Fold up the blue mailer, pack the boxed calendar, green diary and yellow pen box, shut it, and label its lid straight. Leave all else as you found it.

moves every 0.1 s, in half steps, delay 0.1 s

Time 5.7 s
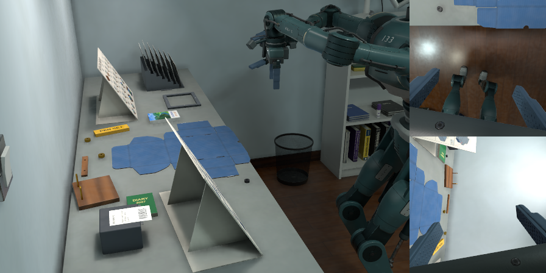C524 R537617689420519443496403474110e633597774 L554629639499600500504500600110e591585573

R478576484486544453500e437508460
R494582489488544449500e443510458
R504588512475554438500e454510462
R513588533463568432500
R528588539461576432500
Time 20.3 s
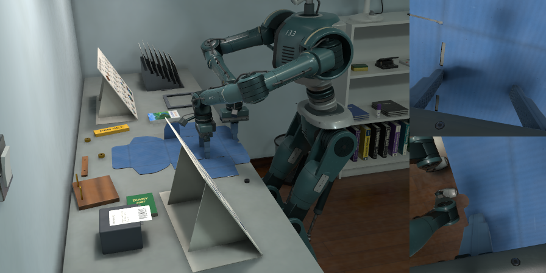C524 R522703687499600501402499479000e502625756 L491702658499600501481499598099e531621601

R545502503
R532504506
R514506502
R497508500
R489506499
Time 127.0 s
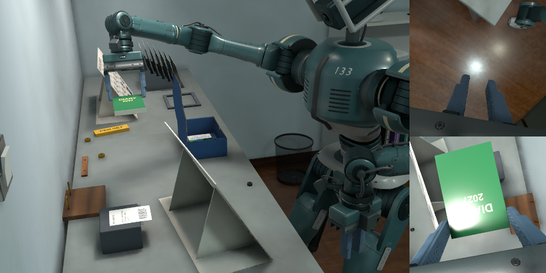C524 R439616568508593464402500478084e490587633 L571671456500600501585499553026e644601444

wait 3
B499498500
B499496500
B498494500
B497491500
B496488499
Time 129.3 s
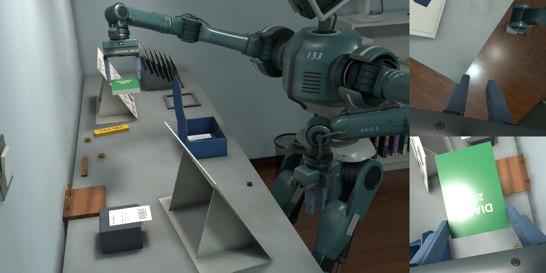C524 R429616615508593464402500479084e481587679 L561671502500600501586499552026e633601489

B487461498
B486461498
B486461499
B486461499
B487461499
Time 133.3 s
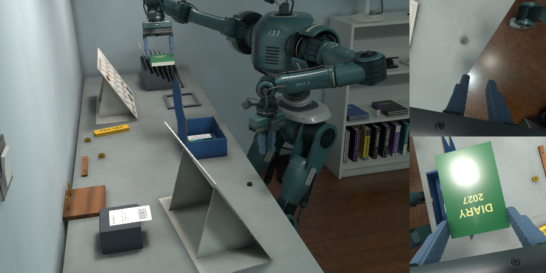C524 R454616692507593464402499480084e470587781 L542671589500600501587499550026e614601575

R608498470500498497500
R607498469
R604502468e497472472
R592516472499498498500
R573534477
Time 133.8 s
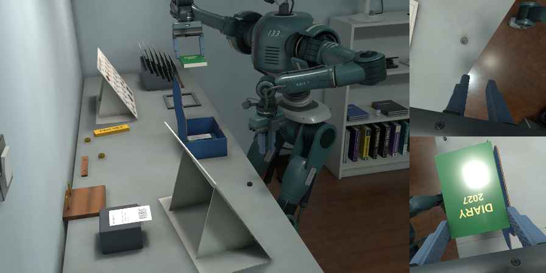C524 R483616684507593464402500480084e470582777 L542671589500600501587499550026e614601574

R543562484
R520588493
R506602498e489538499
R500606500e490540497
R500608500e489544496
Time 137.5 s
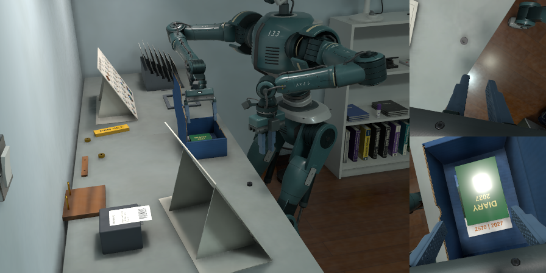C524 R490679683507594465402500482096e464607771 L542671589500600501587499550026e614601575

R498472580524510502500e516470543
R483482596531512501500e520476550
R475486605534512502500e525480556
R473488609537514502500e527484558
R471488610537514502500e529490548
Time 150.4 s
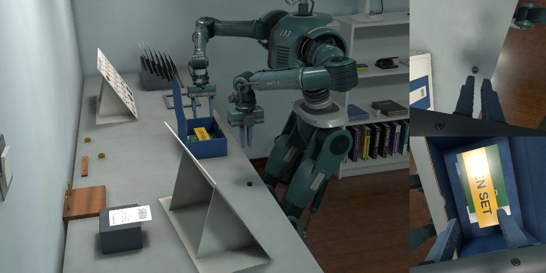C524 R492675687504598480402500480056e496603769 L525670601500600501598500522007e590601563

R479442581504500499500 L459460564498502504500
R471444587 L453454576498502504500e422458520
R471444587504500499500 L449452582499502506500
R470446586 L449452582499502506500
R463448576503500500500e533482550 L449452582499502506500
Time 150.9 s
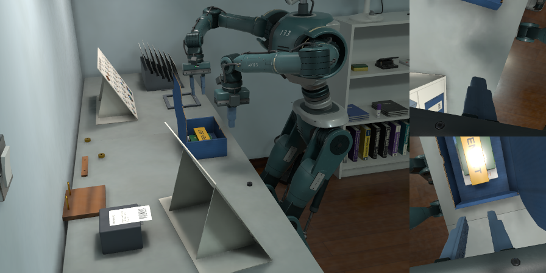C524 R486659709504598483402501480030e504595789 L514658620496600499598504520000e572592568

R448456550504500499500e516480521 L448450583499500506500
R434464523504500499500 L449452582499500506500
R423474491504500499500 L448452580499502506500
R419482474 L448452580500502507500
R437488473503500500500 L447452579500502507500e444466565
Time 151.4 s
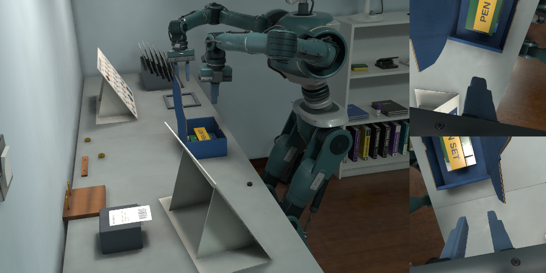C524 R469648716505599485402502480030e506592791 L499645643491600498598509519000e550583582

R458492482 L446450577499502506500e449466569
R480496490 L439446565499502506500e455474567
R492500496 L429444549499502506500e463480564
L424446533499502506500e469482559
L426450522499502506500
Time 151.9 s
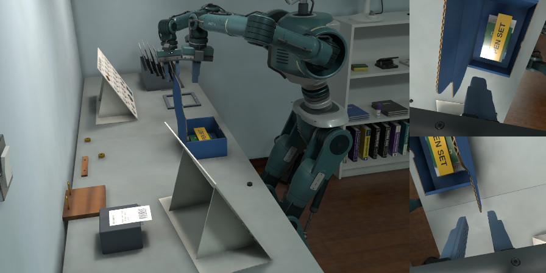C524 R461647713505599487402503481030e501591783 L482630661486599497597514518000e537575601

L443460511499500506500
L462476506
L482488503
hold
hold
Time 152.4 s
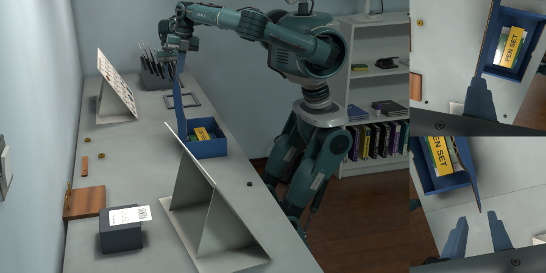C524 R461647713505599486402502481030e501591783 L471622663484599497597517517000e532573611

L499500498
hold
L493514500
L483536501
L483546501501498502500
L494540502
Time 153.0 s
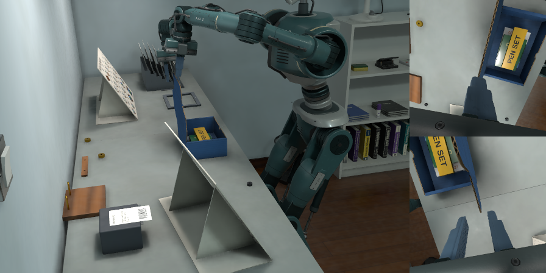C524 R461647713505599486402502481030e501591783 L468627663483599497597517518000e531575611

L510526503
L518514504e505496494
L521516504
L522520503
L525524503
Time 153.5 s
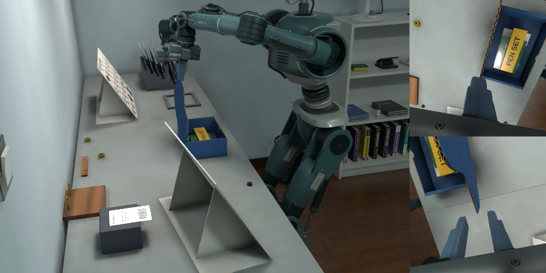C524 R461647713505599486402502481030e501591783 L472630664481598497596519518000e531576609

L526528505
L525534503
R497502500 L522540503
L521548504
L520554503
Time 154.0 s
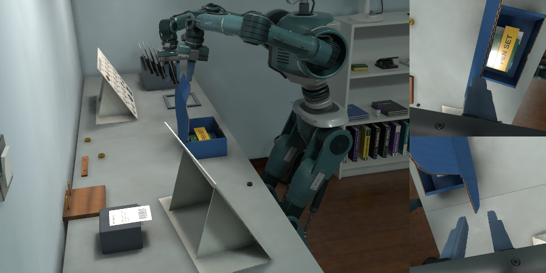C524 R461647713505599486402502481030e501591783 L479633666481598497596519518000e533575606

L517546502
L514540502
L511540501e496508501
L506542501499500498500
L500540500
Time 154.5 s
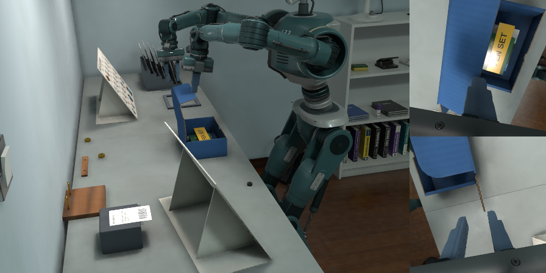C524 R461647713505599486402502481030e501591783 L483644666482598497597518518000e532579605

L497540500
L496530498
hold
L502500499
L504486499
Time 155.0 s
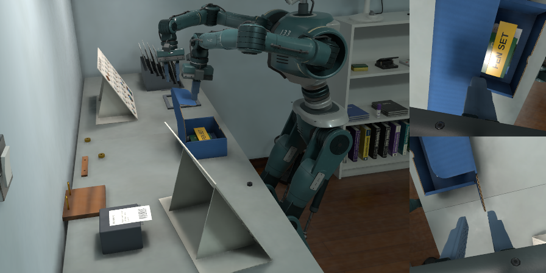C524 R461647713505599486402502481030e501591783 L483651666483598497597517518000e531582605

L509470498
L513458497
L511456481502500499500
L508462454506500495500e531488461
L502472430508502491530e537500446
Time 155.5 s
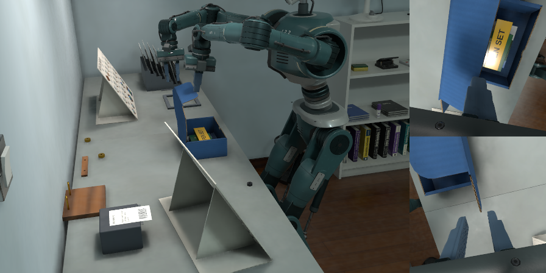C524 R461647713505599486402502481030e501591783 L485641663484599498597517518000e534579602

L500478414510502490500e541510441
L495488411510500490500e539518445
L484502417510500490500e530524457
L473522425510502490500e514532472
L463540432510500490500e501536484
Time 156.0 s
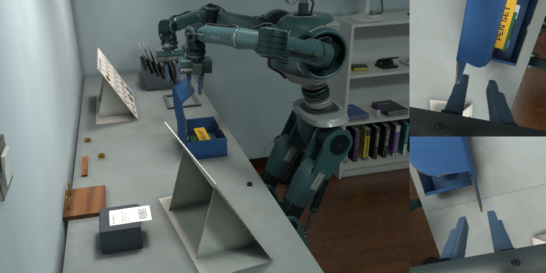C524 R461647713505599486402502481030e501591783 L483638641493599508598506518030e544582588

L463544442508500491500e494532495
L470534457506500495500
L482520476503500498500
hold
L499500498500500500500
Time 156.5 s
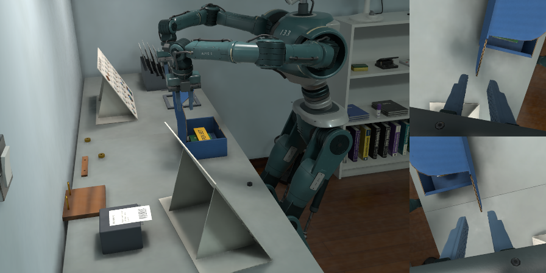C524 R461647713505599486402502481030e501591783 L476647629499599514598498518030e543590586

L500500500
hold
R499508498 L500506503
R498520497502498499500 L496518505500500497500
R499534496 L496534508
R500548493e494514492 L497546510500500497500
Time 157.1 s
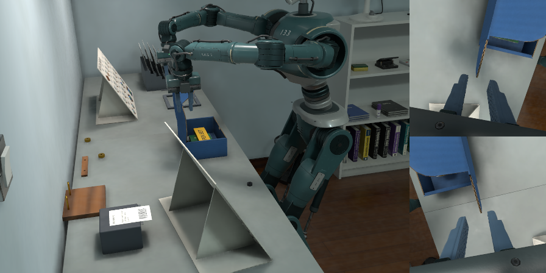C524 R461649713505599487402503480030e501592782 L475648629500599514598498518030e542591587

R501546492 L499544508
R502534496502500499500 L499534506
R502520499 L500520503
L501508502
hold
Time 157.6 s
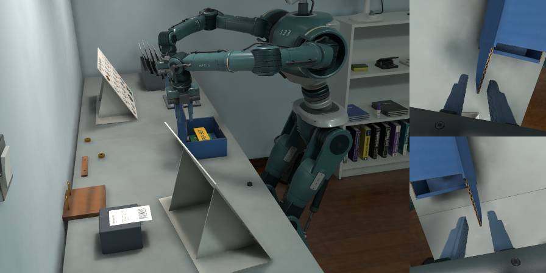C524 R461659711506599488402504480030e500596780 L475658631501599514598496518030e540595588

R500500500
R500500500500500500470 L499500498500498500470
hold
L500500500500500500500
hold
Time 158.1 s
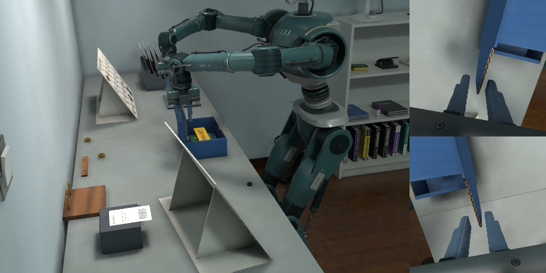C524 R461659711506599488402504480018e500596780 L475658631501599514598496519020e540595587

hold
hold
R500500500500500503500 L500500500500500503500
R507500502497500515500 L507500500497500515500
R514502505493500530500 L514502502493498528500e538484468
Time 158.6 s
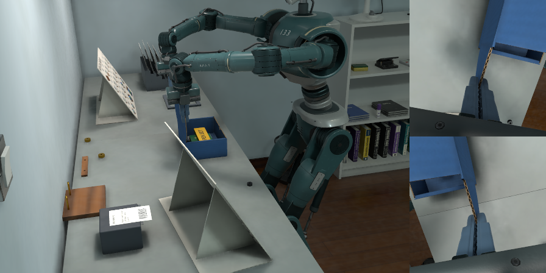C524 R461659711506599488402503480002e500596781 L475658631500599514598497519002e541595587

R516504505491504534500 L517504502493496533500
R515506503492510532500e523492543 L516506501494492532500
R514508502489516526500 L514508499498482527500
R515510503489524521500 L514510502500474523500
R511510501487530515500 L512510503503470518500
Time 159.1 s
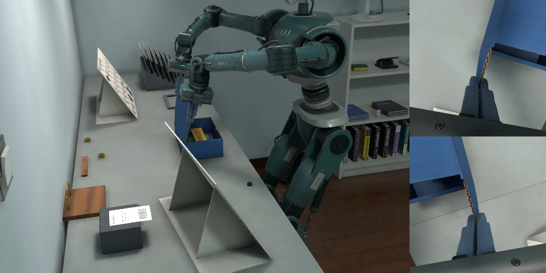C524 R465660712477596482404475487002e505594791 L479659632472595509593525525002e551592579

R507510500484532509500 L507510502507466512500
R503508498485534504500 L501510502510464507500
R501508494486534498500 L500508503511464504500
R498506494485534497500 L498506504511464501500
R500506493486536495500 L496506505511464501500
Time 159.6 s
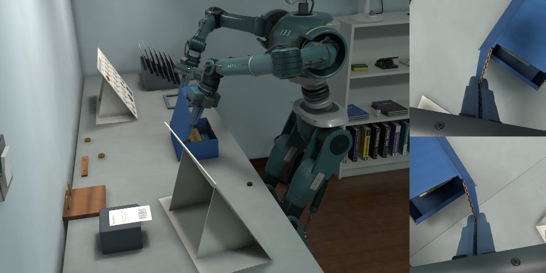C524 R467662711464591480407468519002e506597794 L481661633459591506578532554002e554594576

R500506493488536497500e495500494 L495506506511464501500
R498506491488534497500 L493506508512466503500
R497506490488534497500 L493506508512464503500
R497506490488536497500 L492506509512464503500e484502512
R497506490486536495500 L493506510511464501500
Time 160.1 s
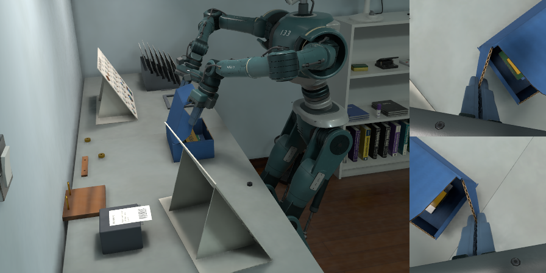C524 R467664709460590482418474552002e505598791 L480663636456590502555525579002e551597578

R496506488486536495500 L492506509512464503500
R496506485486534498500 L490508510511464504500
R496508485487534500500 L490508510510466507500
R496508485486536501500 L491508512510466507500
R496508485484536499500 L490508513513464507500
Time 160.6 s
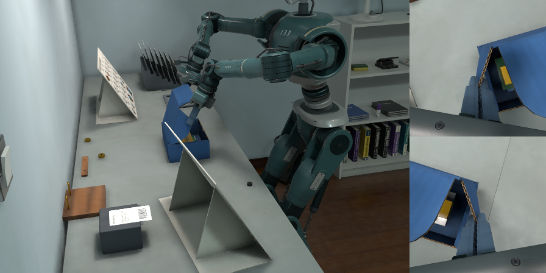C524 R467665705455588485439482577002e502601787 L478664639453588498526516595002e547598581

R495508484484536499500 L487508513513464507500
R492508483484536499500 L486508511512464509500
R491508482483534501500e489510479 L484508512512464509500e481510517
R492508483483534501500 L485510514513464510500e481510517
R498512484482534503500 L493512513513468513500
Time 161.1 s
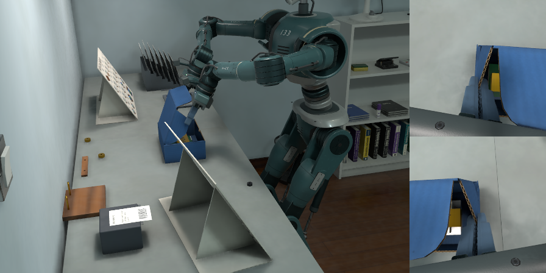C524 R466666700449585488467494594003e499605781 L475665643449586492493505600002e542602585

R506516488482530509500 L501516512511472517500
R513524497486518518500 L509524506503482523500
R516532505491508527500 L516532501496492531500
R516536508492504532500 L517536499493496533500
R516536508492502532500 L516536498493496533500e499544506
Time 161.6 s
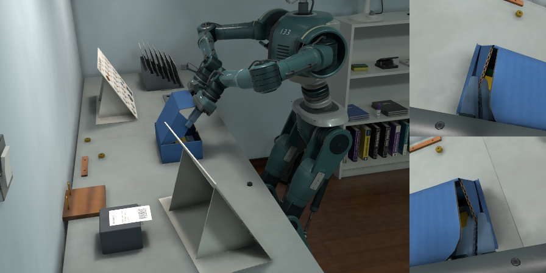C524 R467671697433573488486504599002e498612777 L476670647434574487476495597002e540609587

R513538507493502530500e505544494 L513538497494496532500e498546507
R510536507492502529500e504542489 L512536496493498530500e501550512
R506522505495502516500 L506524495496498518500e500530507
R504508505
L501504494502496499500
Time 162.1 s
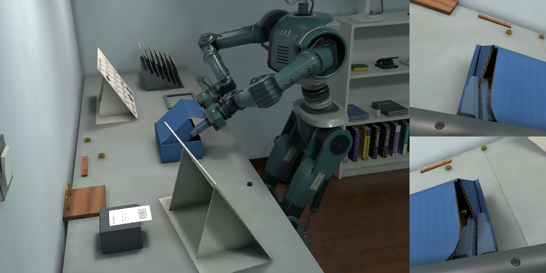C524 R471679698415551484485506599002e499623775 L479678647416551484477494597002e540620589

R501502504499500498500
hold
hold
R501502504 L501504494500498497514
hold
hold
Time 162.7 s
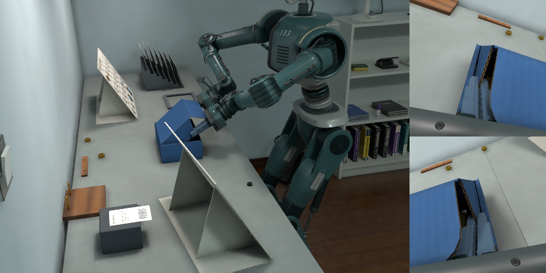C524 R471679698415551484484506599002e499623775 L479678647416551484477493597004e540620589

L500500500500498500500
L503498500
L516490501
L530482497
L541478478
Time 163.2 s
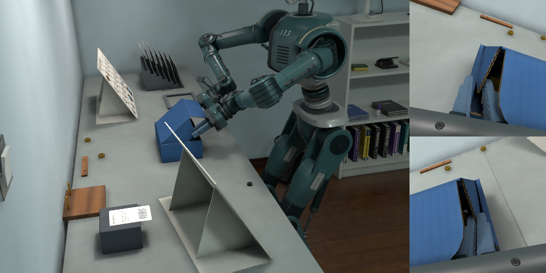C524 R471679698415551484485506599002e499623775 L481677647416551483476493597016e541620588

L542474456498504497500e545470453
L531466448491514489500e554448449
L516458452485522484540e560436447
Re501502502 L508450458479530479540e559422455
L504442472475536474532
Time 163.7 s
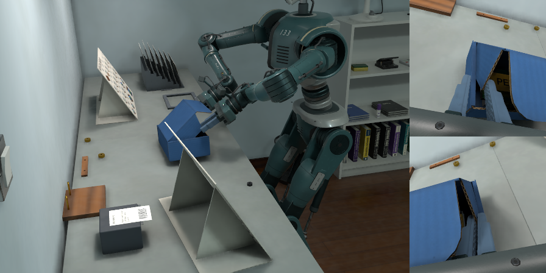C524 R473679695417551478479508597003e499622775 L489669641418557492490499599036e551610577

L502438486474540472500
L500444503477544473500
L490462523478546471500
L483478541478546471500e466430538
L480490553477546473500
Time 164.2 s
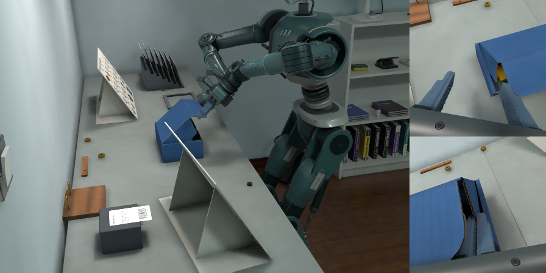C524 R471679698415550484485506599002e499623775 L489655639435575507532519593068e560589574

L481496557477546473500
L481500557477546470500
L481498557475546471500
L481498557477546473500
L483498556478546471500
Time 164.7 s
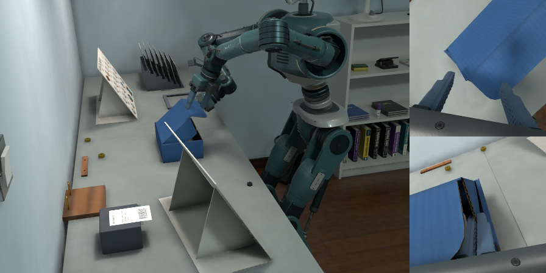C524 R471679698415550484485506599002e499623775 L483654654461592510573524564068e544576591

L481496555478546471500
L482496552478546474500
L487498543481536479500
L492498529488524484500
L495498514494514492500
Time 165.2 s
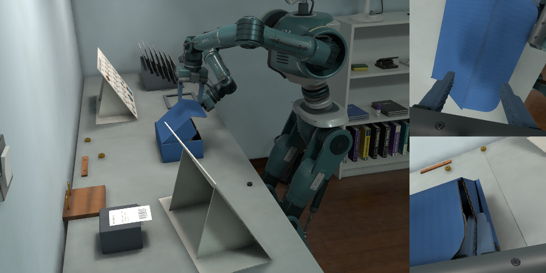C524 R471679698415550484485506599002e499623775 L478653669488599501596511525068e529579611

hold
hold
hold
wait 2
L496500498
hold
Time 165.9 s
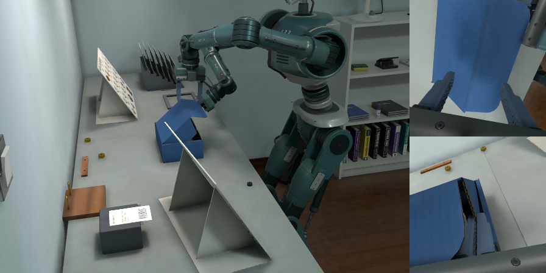C524 R471679698415550484485506599002e499623775 L478653670491600499598509518068e528580614

hold
hold
L499510508e497498510
L498522517
L495530524500498500500
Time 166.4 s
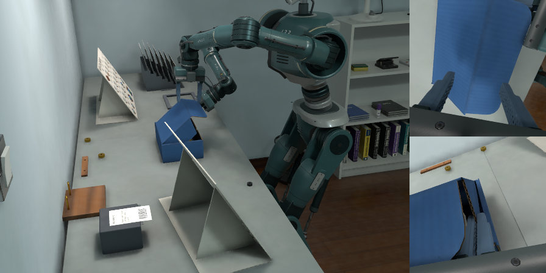C524 R471679698415550484485506599002e499623775 L477654671491600499598509518068e527580615

L494534525
L495532524
R500502500499500498514 L496524518
L499514511
R500502500
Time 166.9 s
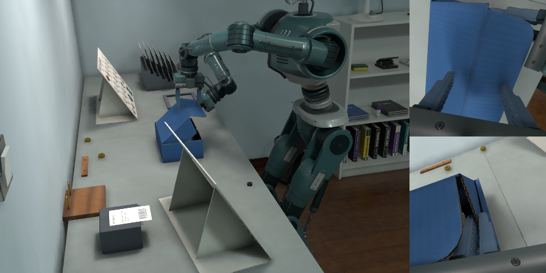C524 R471679699415551484485506599011e499623775 L476662677492600498598509519068e524584620

hold
R503498500
R514490505
R527482512
R528478534
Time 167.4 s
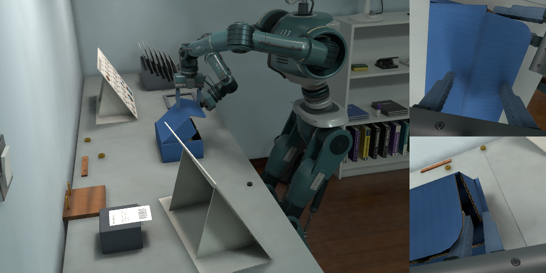C524 R473678699416551484485507599016e500623776 L476662677492600499598509519068e524584620

R521480554502496499500e518478557
R506490551503484500500e525466572
R490500533506470501484e532464574
R482508509508458501500e531466564
R479514489508454501500e523470543
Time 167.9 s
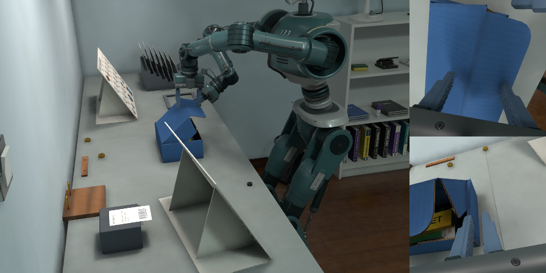C524 R475675710419552472469503595009e505616791 L476662677492600499598509519068e524584620

R475522474506464501500e503482508
R473530465503478500500
R479532473
R489530486500498500500
R496522495
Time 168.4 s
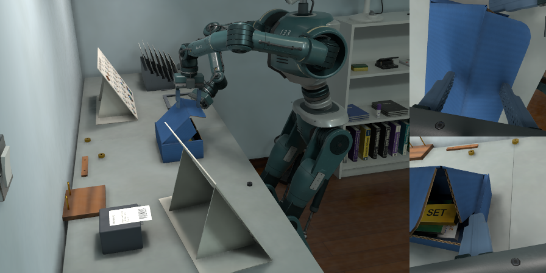C524 R469682703428553456448499585000e506614793 L476662677492600499598509519068e524584620

R500518500
L496506498
L494512499
L493516498
L490518497
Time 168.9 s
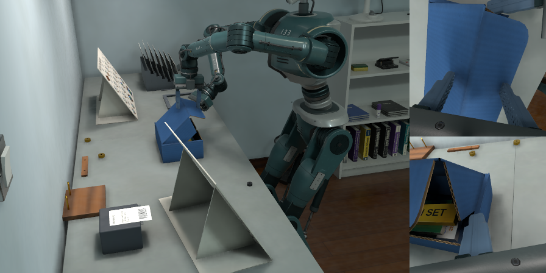C524 R469683703427551455447500585000e506616792 L476663677491600499598509519068e524585621

L489520496
L489522496498500501497
L490522497498500507500
L492520499497500512491e501494504
L492516499494500522500e505480504
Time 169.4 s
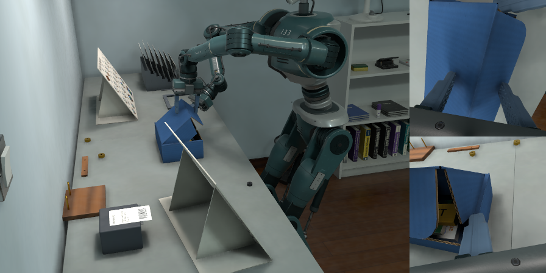C524 R469683703427551455447500585000e506616792 L474668677488599498597512519062e523588621

L493518498493500530492e505476506
L493518498493500533494
L496518498493500533496
L495518496493500533500
L495520496493500533500
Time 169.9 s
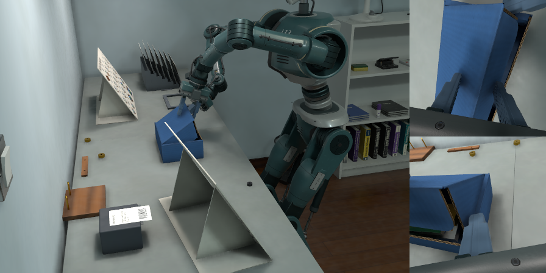C524 R469683703427551455447500585000e506616792 L474672677461592492590540518049e524582623

L497522500494500525500e494510515
L500520500496498518504
L503520500499500511500
L506520501499500506505
L508518501501500489500
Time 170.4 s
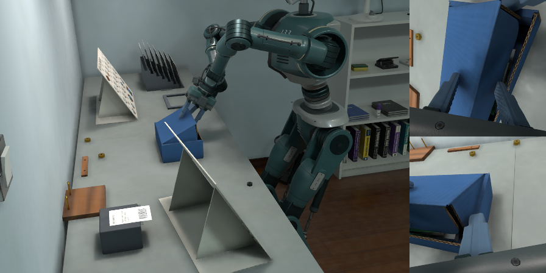C524 R469683703427551455447500585000e506616792 L475677677445583489581556516056e523583627

L508514501505500471509
L511508501508500464500
L512506503506500465500
L510506503505500476500
hold
